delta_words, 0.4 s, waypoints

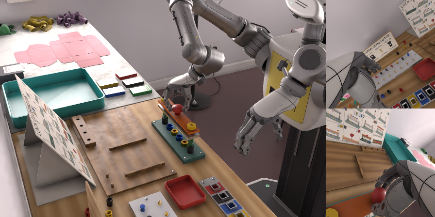R 53 737 1192, 0 100 -2, -93 1 37, 38, tips 14 22 134, 27 73 135, 7 79 136, -11 47 60. L 248 587 792, 0 100 0, 90 0 44, 104, tips 9 10 133, 25 -112 135, 7 -113 135, -11 -113 131. Base. Camera 882, 0 53 85, 100 0 0

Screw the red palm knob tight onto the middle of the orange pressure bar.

R right 1 away 6 cw 2 open 3t500497500i499503500m500503500r500500500 L up 1 away 2 tipaway 0
